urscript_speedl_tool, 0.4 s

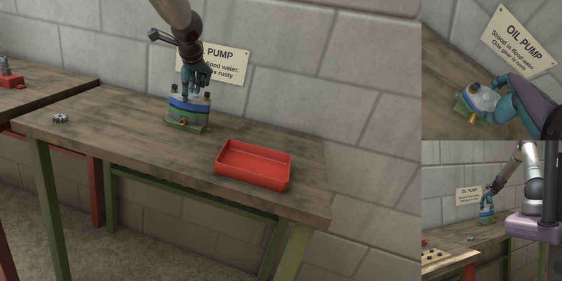R -26 283 802, 0 100 0, 30 0 95, 53, tips 15 13 124, 23 81 125, 7 81 125, -9 41 58, -21 41 52. Base. Camera 389, 7 47 88, 99 -14 0

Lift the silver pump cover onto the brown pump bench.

speedl(in_tool([-0.001, 0.000, -0.022, 0.00, 0.00, 0.00]), a=5)
rq_move(155)
set_thumb([0.000, 0.000, 0.000])
set_index([0.000, 0.000, 0.000])
set_middle([0.000, 0.000, 0.000])
set_ring([-0.002, 0.004, -0.003])
set_little([0.000, 0.000, 0.000])
set_base([0.000, 0.000, 0.000])
